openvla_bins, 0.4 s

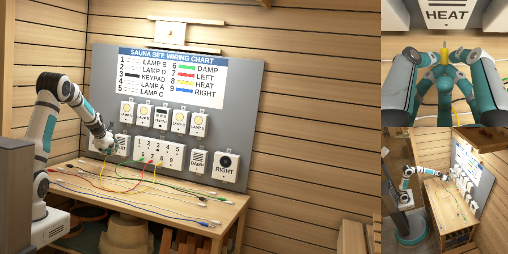R -409 132 1942, 16 65 75, 27 70 -66, 18, tips 0 -24 147, 24 -8 147, 5 4 145, 13 -17 93, -5 -4 145. Base. Camera 609, 11 -98 -17

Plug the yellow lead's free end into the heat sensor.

133 130 139 127 130 129 29 128 128 128 128 128 128 128 128 128 128 128 128 128 128 128 128 128 128
